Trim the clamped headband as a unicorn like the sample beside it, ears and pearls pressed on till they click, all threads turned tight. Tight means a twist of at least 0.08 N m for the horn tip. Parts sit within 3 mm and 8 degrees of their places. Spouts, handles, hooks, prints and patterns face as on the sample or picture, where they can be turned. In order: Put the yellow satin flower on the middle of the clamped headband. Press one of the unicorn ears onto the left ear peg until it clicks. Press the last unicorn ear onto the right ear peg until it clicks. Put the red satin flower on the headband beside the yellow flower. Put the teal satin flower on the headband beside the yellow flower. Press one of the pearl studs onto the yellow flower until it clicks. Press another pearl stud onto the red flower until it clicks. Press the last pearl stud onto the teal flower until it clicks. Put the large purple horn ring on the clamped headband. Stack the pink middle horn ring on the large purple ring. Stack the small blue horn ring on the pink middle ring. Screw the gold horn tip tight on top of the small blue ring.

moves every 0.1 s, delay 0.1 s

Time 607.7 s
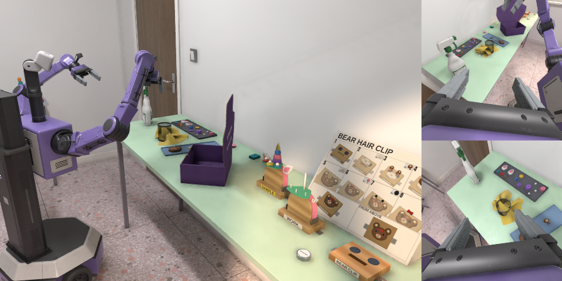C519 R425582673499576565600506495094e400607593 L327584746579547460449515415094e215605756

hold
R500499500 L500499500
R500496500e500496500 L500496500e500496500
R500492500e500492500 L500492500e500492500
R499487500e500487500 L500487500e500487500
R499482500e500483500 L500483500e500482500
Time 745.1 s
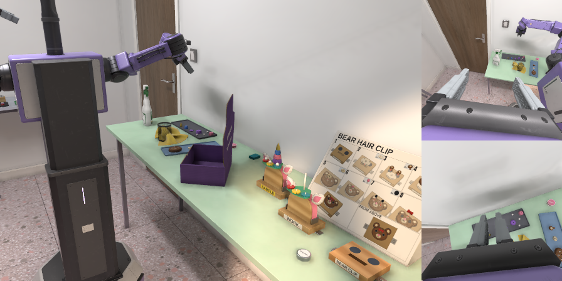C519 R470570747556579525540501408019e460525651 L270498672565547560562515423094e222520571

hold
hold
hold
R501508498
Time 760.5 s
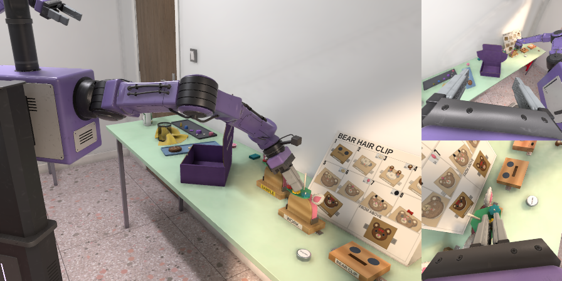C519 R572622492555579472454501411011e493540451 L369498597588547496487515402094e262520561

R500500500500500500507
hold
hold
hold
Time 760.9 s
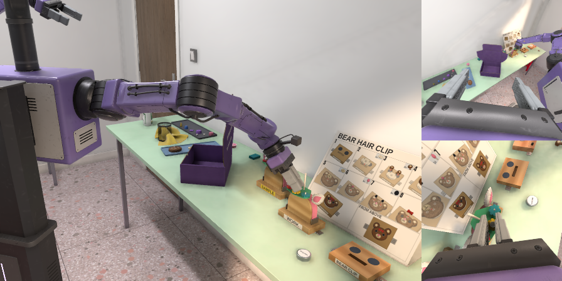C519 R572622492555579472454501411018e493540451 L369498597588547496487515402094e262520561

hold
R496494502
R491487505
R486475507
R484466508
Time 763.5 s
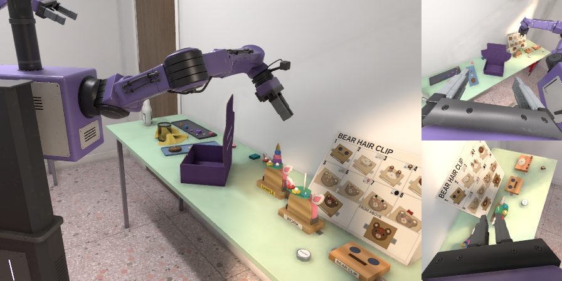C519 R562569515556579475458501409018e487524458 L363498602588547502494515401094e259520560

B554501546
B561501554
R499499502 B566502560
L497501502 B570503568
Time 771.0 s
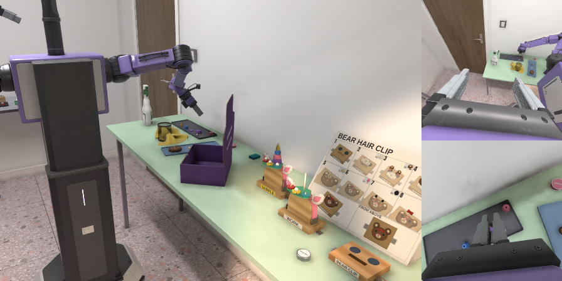C519 R485626723558579520531501405011e467537642 L274498671566547559560515421094e224520570

R475439521e497487502
R475440521500499500500e497489505
R475440521500498500500e497491507
R475440521e496491511
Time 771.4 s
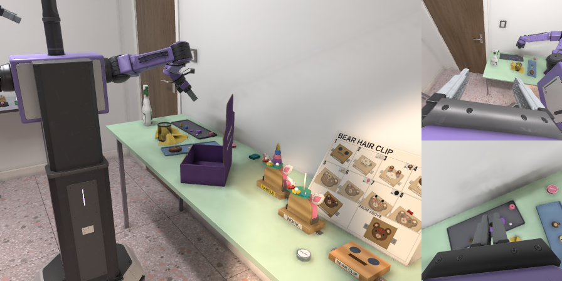C519 R476603730557579521533501406011e466533642 L274498671566547559560515421094e224520570

R475440521
R475440521500499500500
R475440521500498500500
R475440520e493491521
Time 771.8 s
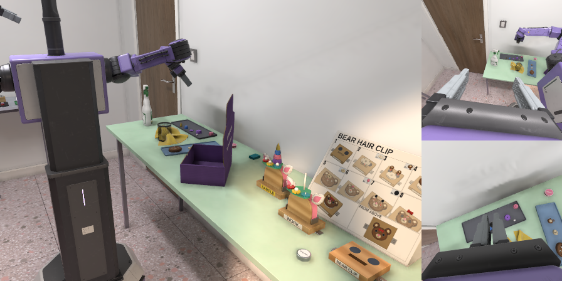C519 R467584737557579522535501406011e464530646 L274498671566547559560515421094e224520570

R477443519e491488523
R478448518500499500500
R483459515
R487471511500499500500
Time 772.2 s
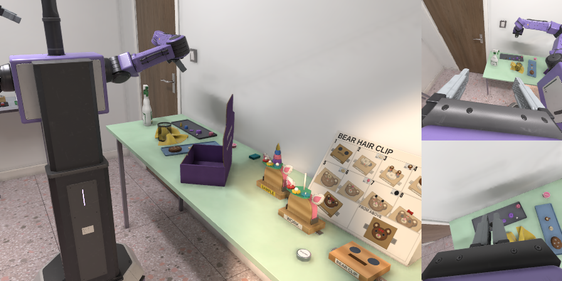C519 R460565743556580523536501407011e462527653 L274498671566547559560515421094e224520570

R493483506
hold
hold
hold
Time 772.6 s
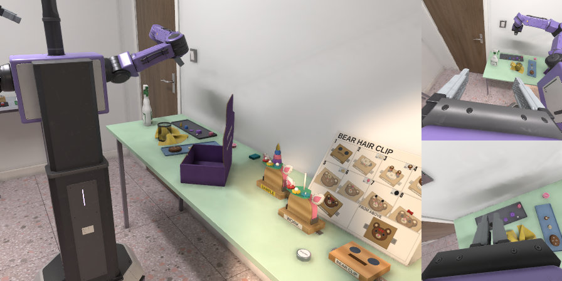C519 R457559745556579523537501407011e460526656 L274498671566547559560515421094e224520570

hold
B498500498
B492500492
B482500482
B472501471
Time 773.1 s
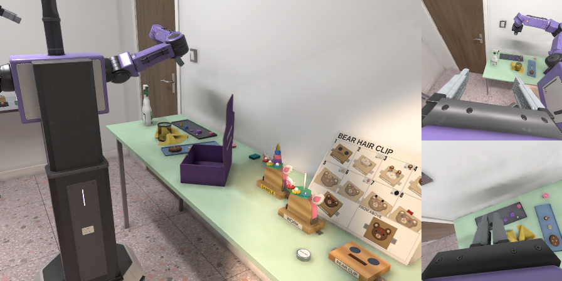C519 R458560744556579523537501407011e461526655 L274498671566547559560514421094e224520570

R504499496 L504498496 B463501460
R505499495 B454502451
L503499498 B446503445
B440504437
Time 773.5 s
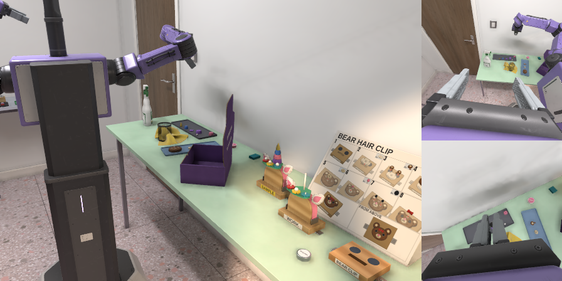C519 R479560721558579517528501404011e473526632 L289498665571547552552515416094e229520570

B435505434
R501499498 B430505430
L500499498 B427505429
R500499498 B425506427
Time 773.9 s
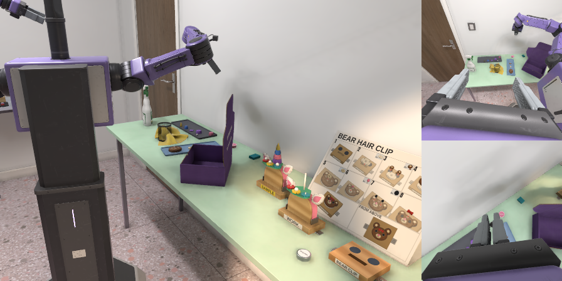C519 R513560672560579506510501400011e490526586 L316498652580547538536515408094e239520569

B425506426
B426506428
B429505433
B432505436
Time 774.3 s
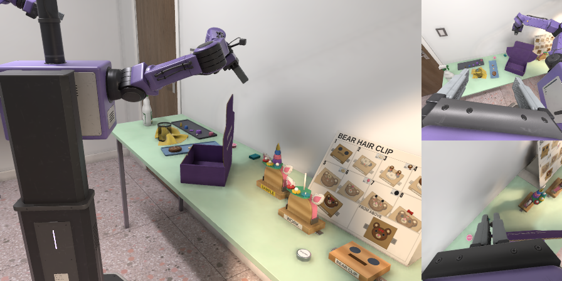C519 R540560609560580494489501401011e500526529 L343498630586547521516515402094e251519566

B437504441
B443504447
B451503454
R499500503 B459502461
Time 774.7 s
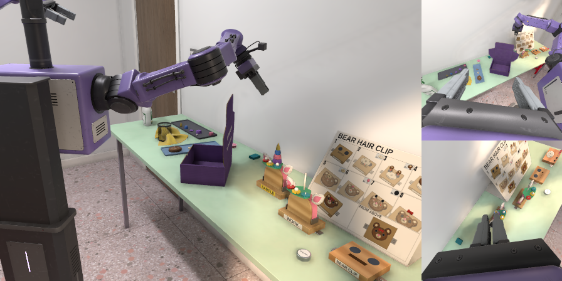C519 R551559552558580484472501404011e498526481 L361498607588547506499515401094e259519560

B468502471
L498501504 B477502479
R499500504 B487501488
hold
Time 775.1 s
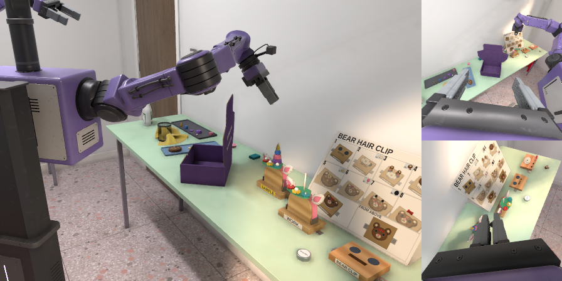C519 R553559521557580478463501407011e493526455 L369498594588547497489515402094e263519556

hold
R500500504
hold
hold
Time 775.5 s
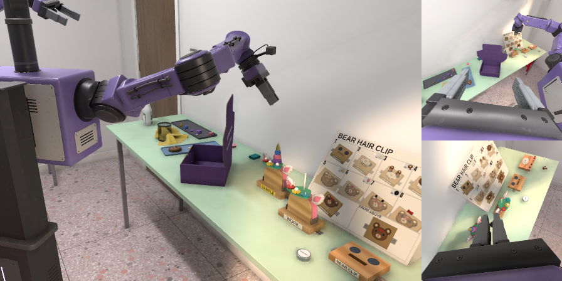C519 R552560521557579478463501407011e493526454 L368498594588547497489515402094e263520555

hold
hold
hold
hold
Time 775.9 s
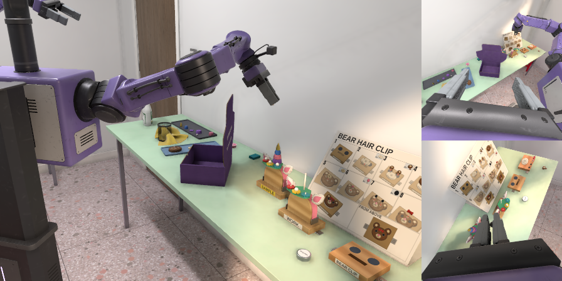C519 R553559519556579478462501407011e493526454 L369498593588547497489515402094e263520556

hold
hold
R502507497
R505516494
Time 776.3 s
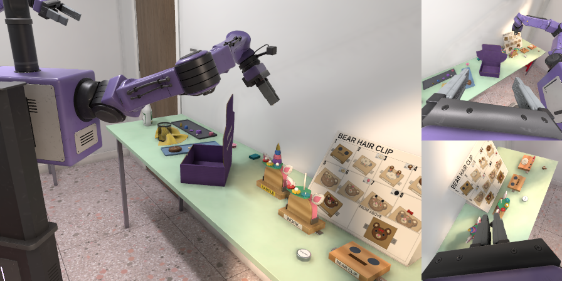C519 R553559520556579478462501407011e493526454 L369498593588547497489515402094e263520556

R508530490
R512541486
R514551482
R516556480e498511489
